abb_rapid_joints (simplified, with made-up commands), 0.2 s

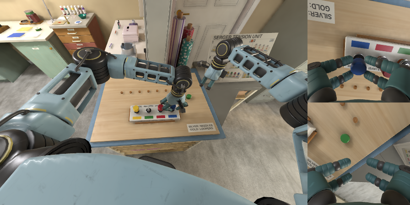R joints 87 25 -90 63 88 -88 59, 591 -162 118, 0 0 -100, 94 -35 0, 28, tips 19 -22 109, 19 22 109, -19 22 109, -19 -22 109. L joints 87 16 -99 96 -94 81 -163, 423 -6 74, 0 1 -100, -44 90 1, 20, tips 19 19 108, 19 -18 108, -19 -19 108, -19 18 108. Torso joints 724. Base. Head 15 57. Camera 123 18 561, 53 15 -84, 26 -96 0
T_ROB_R: MoveAbsJ [87.4,24.9,-89.7,62.7,88.2,-88.0,58.5], v10, fine, tool0;
T_ROB_R: g_MoveTo 28.2;
T_ROB_R: Set_thumb [18.6,-22.2,108.8];
T_ROB_R: Set_index [18.6,22.2,109.2];
T_ROB_R: Set_middle [-18.6,22.0,108.8];
T_ROB_R: Set_ring [-18.6,-22.1,108.8];
T_ROB_L: MoveAbsJ [87.4,15.6,-98.7,95.6,-93.7,81.4,-163.1], v10, fine, tool0;
T_ROB_L: g_MoveTo 20.5;
T_ROB_L: Set_thumb [18.7,18.5,108.2];
T_ROB_L: Set_index [18.6,-18.1,108.3];
T_ROB_L: Set_middle [-18.6,-18.7,108.5];
T_ROB_L: Set_ring [-18.6,18.5,108.4];
Set_torso [724.3];
Set_base [0.0,0.0,0.0];
Set_head [15.2,56.6];

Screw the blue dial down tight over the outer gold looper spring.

T_ROB_R: g_MoveTo 28.1;
T_ROB_R: Set_thumb [18.6,-22.9,108.3];
T_ROB_R: Set_index [18.6,22.4,109.2];
T_ROB_R: Set_middle [-18.6,21.8,108.7];
T_ROB_R: Set_ring [-18.6,-21.9,108.7];
T_ROB_L: MoveAbsJ [87.2,15.5,-98.3,95.4,-93.9,81.8,-146.0], v10, fine, tool0;
T_ROB_L: g_MoveTo 19.9;
T_ROB_L: Set_thumb [18.7,18.1,108.5];
T_ROB_L: Set_index [18.6,-18.4,108.4];
T_ROB_L: Set_middle [-18.6,-19.0,108.5];
T_ROB_L: Set_ring [-18.6,19.1,108.6];
Set_base [0.0,-0.1,0.0];
